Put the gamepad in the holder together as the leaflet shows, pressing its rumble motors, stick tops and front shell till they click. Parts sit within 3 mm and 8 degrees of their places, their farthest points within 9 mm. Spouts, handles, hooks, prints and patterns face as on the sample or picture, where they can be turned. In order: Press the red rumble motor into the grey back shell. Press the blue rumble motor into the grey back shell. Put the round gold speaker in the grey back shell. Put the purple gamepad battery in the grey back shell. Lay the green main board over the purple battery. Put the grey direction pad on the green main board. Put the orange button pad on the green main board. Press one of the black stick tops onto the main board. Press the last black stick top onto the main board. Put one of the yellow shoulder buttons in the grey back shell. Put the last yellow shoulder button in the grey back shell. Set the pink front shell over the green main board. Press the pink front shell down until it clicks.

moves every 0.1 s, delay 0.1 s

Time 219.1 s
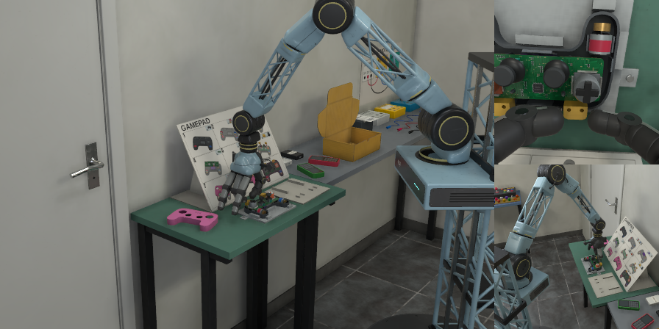C520 R497711752499600500437500423023t500475658i530606671m500521661r470606671e558550717

R500491500i500514490r500514491
Ri500513490r500513491
R500500500m500500499r500509493
Rr500505495
hold
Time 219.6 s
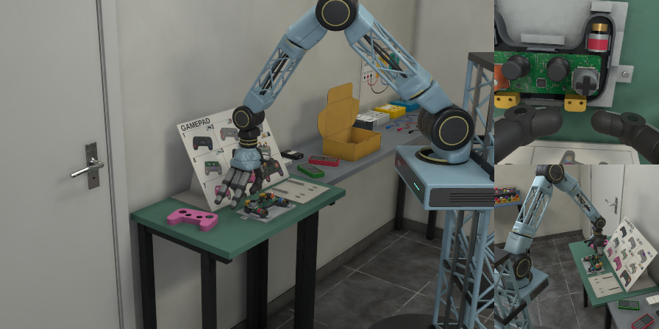C520 R497709752500600500437500423025t500475658i530617663m500523660r470622660e560549717

Rr500503497
R495496497500499500500t500496500m500503500r500505496
R487489493500498500500t500493500m500507500r500505496e500500490
R473488485500496500500t500490500m500510500r500505496
R459494476500493500500t500488504m500511504r500501499
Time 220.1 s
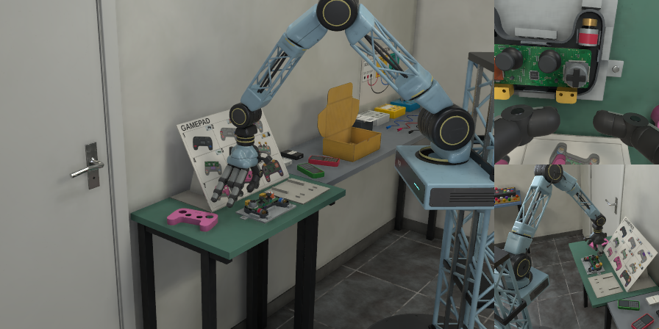C520 R493706750500600500438500421033t500471658i530617663m500527660r470624658e560549715

R450500472500491500500t500488509m500512509
R447501471500491500500t500488513m500508512
R447500472500490500500t500489514m500511514e479527487
R447500477500490501500e479529490
R455504484500491501500
